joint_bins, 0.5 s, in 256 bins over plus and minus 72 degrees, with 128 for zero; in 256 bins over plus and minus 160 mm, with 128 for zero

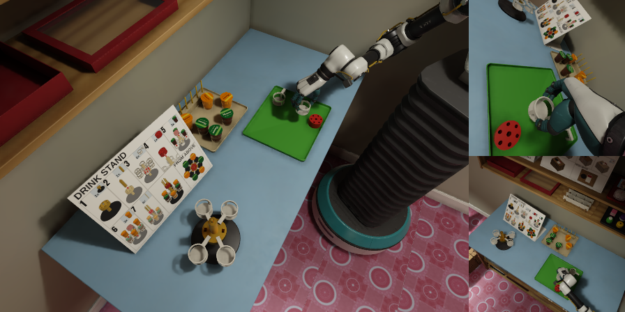R joints -15 32 118 14 -67 28, 381 -364 918, 0 -1 -100, 98 -21 0, 48, tips 16 14 124, 24 77 125, 6 77 125, -10 43 56, -22 41 51. Torso joints 459. Base. Camera 1019 164 1745, -27 -46 -84, -87 50 0

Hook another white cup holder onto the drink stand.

142 129 136 154 113 95 88 128 128 128 128 128 128 128 128 128 128 128 128 128 128 128 128 128 128 128
